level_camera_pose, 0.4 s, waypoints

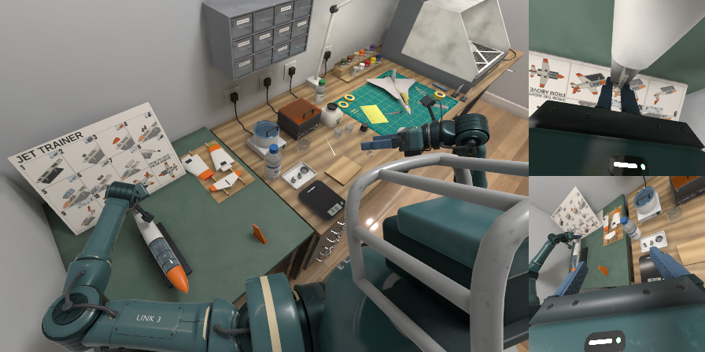R 308 473 497, -77 53 35, 60 43 67, 110. L -430 722 453, -35 84 42, -77 1 -64, 15. Base. Camera 1582, 2 78 62, 100 -2 0
R577618374423553535560543567110 L393681363465584542423501436015 B500500500

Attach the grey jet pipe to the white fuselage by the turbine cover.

L393681364466584542423501436030
